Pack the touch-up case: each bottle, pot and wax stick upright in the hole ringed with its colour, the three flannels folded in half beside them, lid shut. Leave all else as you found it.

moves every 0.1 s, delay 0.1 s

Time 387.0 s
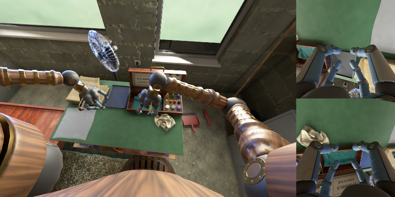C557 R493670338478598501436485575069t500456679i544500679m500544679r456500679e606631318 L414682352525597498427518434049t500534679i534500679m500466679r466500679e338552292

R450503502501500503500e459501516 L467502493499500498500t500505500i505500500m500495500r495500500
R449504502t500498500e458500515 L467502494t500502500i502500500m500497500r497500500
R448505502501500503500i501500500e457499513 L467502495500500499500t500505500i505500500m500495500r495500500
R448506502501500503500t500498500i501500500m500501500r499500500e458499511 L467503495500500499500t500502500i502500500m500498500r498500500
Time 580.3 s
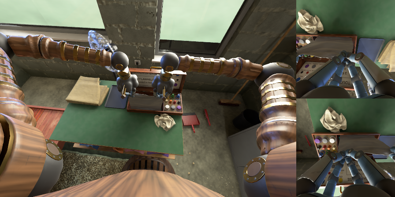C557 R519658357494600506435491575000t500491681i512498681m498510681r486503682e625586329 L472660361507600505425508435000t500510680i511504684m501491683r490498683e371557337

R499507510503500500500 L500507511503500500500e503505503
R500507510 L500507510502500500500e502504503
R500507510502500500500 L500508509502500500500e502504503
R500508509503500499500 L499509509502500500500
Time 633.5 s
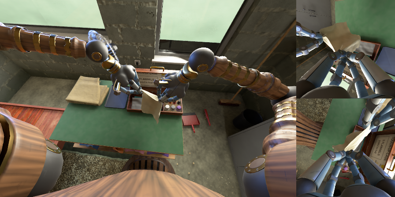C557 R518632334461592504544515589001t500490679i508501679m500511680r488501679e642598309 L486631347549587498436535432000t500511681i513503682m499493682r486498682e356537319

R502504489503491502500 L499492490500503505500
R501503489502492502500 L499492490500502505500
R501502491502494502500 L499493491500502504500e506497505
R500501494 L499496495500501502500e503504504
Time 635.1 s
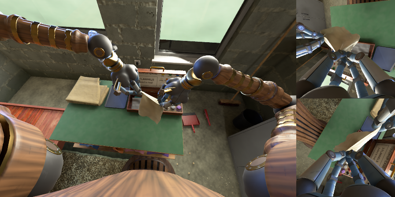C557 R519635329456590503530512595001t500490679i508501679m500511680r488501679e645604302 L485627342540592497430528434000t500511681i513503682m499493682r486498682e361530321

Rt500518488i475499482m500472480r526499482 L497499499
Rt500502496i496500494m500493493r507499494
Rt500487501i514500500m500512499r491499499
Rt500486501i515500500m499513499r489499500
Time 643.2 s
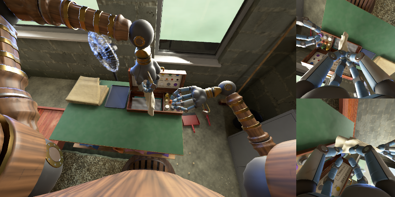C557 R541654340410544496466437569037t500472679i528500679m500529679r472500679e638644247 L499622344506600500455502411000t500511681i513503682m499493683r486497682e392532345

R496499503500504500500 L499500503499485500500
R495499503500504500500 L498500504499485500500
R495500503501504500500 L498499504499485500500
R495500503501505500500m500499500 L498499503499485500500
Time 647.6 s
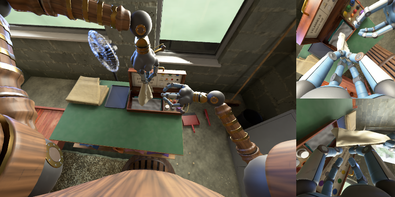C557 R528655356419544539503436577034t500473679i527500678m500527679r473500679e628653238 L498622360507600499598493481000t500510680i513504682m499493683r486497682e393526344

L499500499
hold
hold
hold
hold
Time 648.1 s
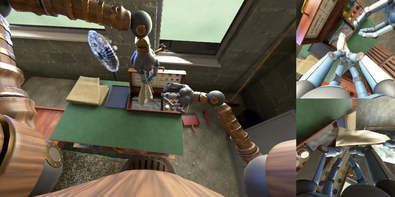C557 R528655356419544539503436577034t500473679i527500678m500527679r473500679e628653238 L498622360507600499598493481000t500510680i513504682m499493683r486497682e393526344

hold
hold
hold
hold
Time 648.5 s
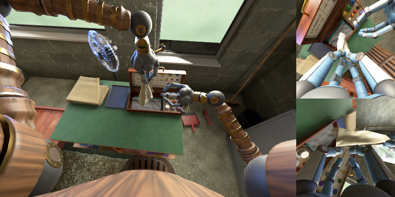C557 R528655356419544539503436577034t500473679i527500678m500527679r473500679e628653238 L498622360507600499598493481000t500510680i513504682m499493683r486497682e393526344

hold
hold
hold
R497501502500499500500
R496502506501497501500
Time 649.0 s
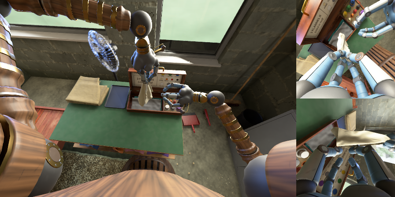C557 R528655356419544539503436577034t500473679i527500678m500527679r473500679e628653238 L498622360507600499598493480000t500510680i513504682m499493683r486497682e393526344

R494503508501496502500
R493503509501496502500
R493503510501496502500
R492504510501496503500
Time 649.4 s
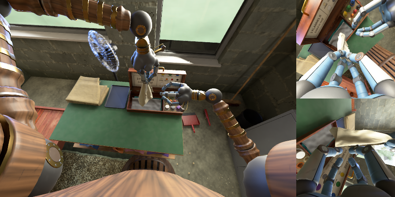C557 R526657359416541535501436576034t500473679i527500678m500527679r473500679e627654243 L498622360507600499598493481000t500510680i513504682m499493683r486497682e393526344

R490505510501495503500t500503499i496500498m500495498r505500498
R489505509501495503500t500501500i499500500m500499500r501500500
R489504509501495503500t500503499i497500499m500496499r504500499
R489504508501495503500t500499500i501500501m500502501r498500501
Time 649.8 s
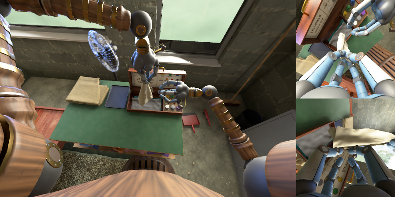C557 R522659364412537529498435576030t500475678i525500678m500524678r476500678e625655250 L498622360507600499598493480000t500510680i513504682m499493683r486497682e393526344

R488504507501495503500
R488503506501497502500t500499501
R487503505501499501500
R487503504
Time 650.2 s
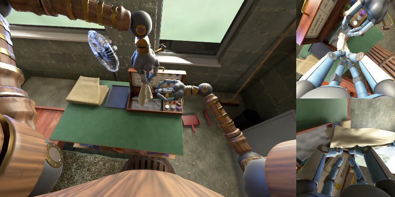C557 R517661367408533523495434575032t500474678i526500678m500526679r475500679e621657257 L498622360507600499598493480000t500510680i513504682m499493683r486497682e393525344

R488502502
R488502502
R489502501
R491501501
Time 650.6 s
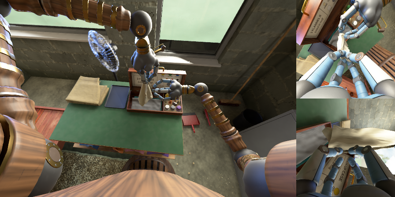C557 R513662370408532523495433574032t500474679i526500678m500526679r474500679e619658259 L498622360507600499598493480000t500510680i513504682m499493683r486497682e394526344

R494500502
R497500503
R497499503
R496499504
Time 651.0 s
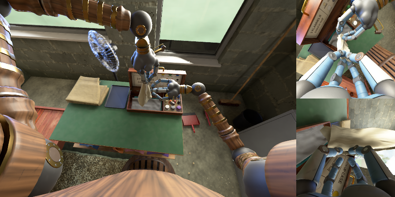C557 R510663371408532523495433574032t500474679i526500678m500526679r474500679e618658261 L498622360507600499598493481000t500510680i513504682m499493683r486497682e394525344

R496499504
R495499504
R494499504
R495499503
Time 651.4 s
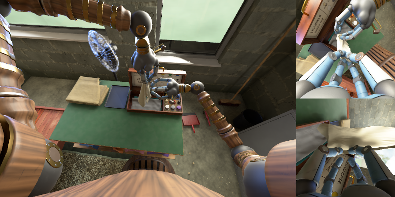C557 R509662373408532523495433574032t500474679i526500678m500526679r474500679e617658264 L498622360507600499598493481000t500510680i513504682m499493683r486497682e394525344

R495499502
R496500501
R497500500
hold
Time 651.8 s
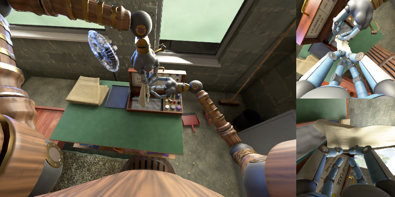C557 R507662375408532523495433574032t500474679i526500678m500526679r474500679e616658266 L498622360507600499598493481000t500510680i513504682m499493683r486497682e394525344

hold
hold
hold
hold
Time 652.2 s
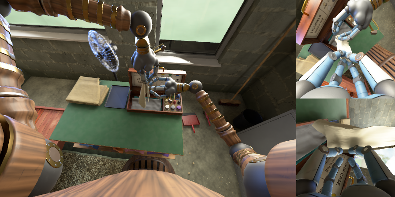C557 R507662375408532523495433574032t500474679i526500678m500526679r474500679e616658266 L498622360507600499598493480000t500510680i513504682m499493683r486497682e394525344

hold
hold
hold
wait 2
R496499499
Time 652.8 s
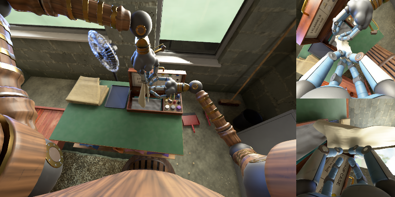C557 R507662375408532523495433574032t500474679i526500678m500526679r474500679e616658266 L498622360507600499598493481000t500510680i513504682m499493683r486497682e394525344

R493499499e501497506
R490499498
R489499498
R489499498
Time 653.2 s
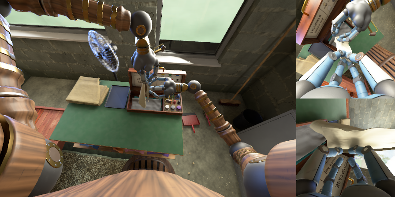C557 R504662374408532523495433574032t500474679i526500678m500526679r474500679e616658267 L498622360507600499598493481000t500510680i513504682m499493683r486497682e394526344

R489499498
R490499498
R492499499
R495499499
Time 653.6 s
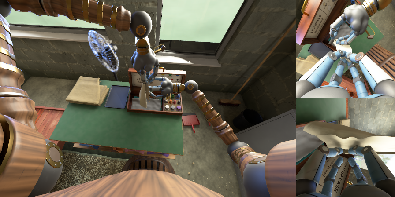C557 R500662374408532523495433574032t500474679i526500678m500526679r474500679e615658268 L498622360507600499598493480000t500510680i513504682m499493683r486497682e394526344

hold
hold
hold
R499500499
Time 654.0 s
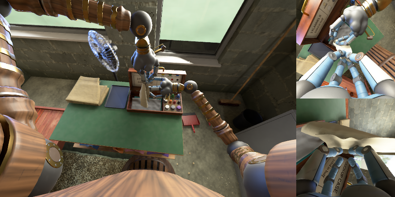C557 R499662374408532523495433574032t500474679i526500678m500526679r474500679e614658269 L498622360507600499598493481000t500510680i513504682m499493683r486497682e394526344

hold
hold
hold
hold
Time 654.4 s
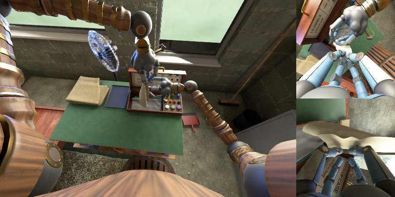C557 R499662374408532523495433574032t500474679i526500678m500526679r474500679e614658269 L498622360507600499598493481000t500510680i513504682m499493683r486497682e394526344

hold
hold
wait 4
R504499498 L498500499499500497500
R509499497 L497500499498500494500
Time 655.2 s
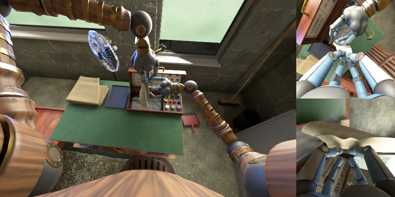C557 R499662374408532523495433574032t500474679i526500678m500526679r474500679e614658269 L498622360507600499598493481000t500510680i513504682m499493683r486497682e394526344

R512500497 L497500499497500491500
R514500496 L497500499497500489500
R516500496 L496500500496500489500
R517499496 L496500500495500488500e474525491
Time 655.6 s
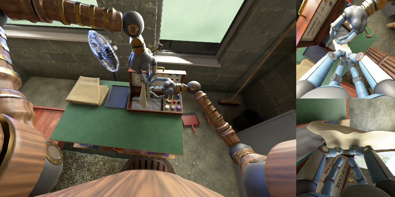C557 R505662373408532523495433574032t500474679i526500678m500526679r474500679e616658265 L498623360519598495596481481000t500510680i513504682m499493683r486497682e384532341

R517499496 L497501500495500487500
R518500496 L497501500495499486500
R516500496e509495496 L496501500495499485500
R514500496e509495497 L496501499495500485500
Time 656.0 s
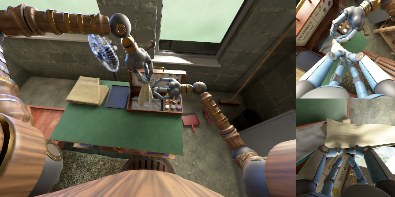C557 R513662372408532524496433574032t500474679i526500678m500526679r474500679e618658261 L498623360537592488591461484000t500510680i513504682m499493683r486497682e373545337

R512500497e505497497 L496501499496500485500
R510500497e503498498 L496501500496500485500
R506499498e502499500 L496502500495500485500
Re500500502 L497502499495500486500
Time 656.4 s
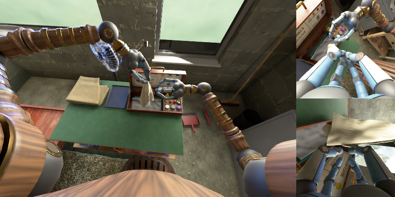C557 R519663371408532523495433574032t500474679i526500678m500526679r474500679e621656259 L497623361557580482579441487000t500510680i513503682m499493683r486497682e362563330

L497501500495500487500
L497501500495500487500
L498502499496500488500
L498501499497500490500
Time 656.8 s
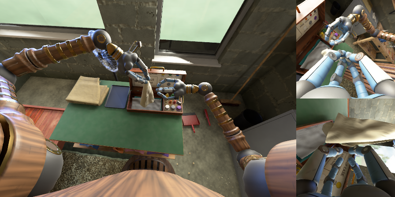C557 R520662371408532523495433574032t500474679i526500678m500526679r474500679e622656258 L497623361572565476565425492000t500510680i513503682m499492683r486497682e357581323

L498501499497500491500
L498501499497500492500
hold
hold
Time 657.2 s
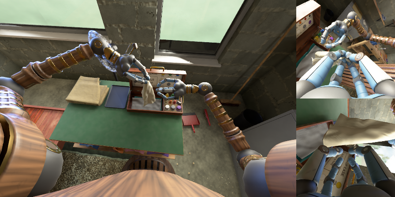C557 R520662371408532523495433574032t500474679i526500678m500526679r474500679e622656259 L497623361581553474554416496000t500509680i513503682m499492683r486497682e356594317

hold
hold
hold
hold
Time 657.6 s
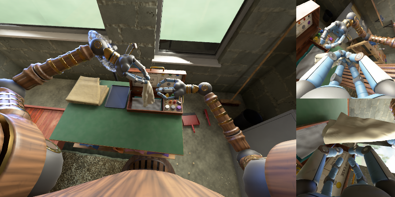C557 R520662371408532523495433574032t500474679i526500678m500526679r474500679e622656259 L497623361581553473554416496000t500509680i513503682m499492683r486497682e356595317

hold
hold
hold
hold
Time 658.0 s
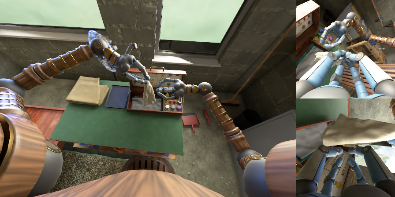C557 R520662371408532523495433574032t500474679i526500678m500526679r474500679e622656259 L497623361581553473554416496000t500509680i513503681m499492683r486497682e356595317

hold
hold
hold
hold
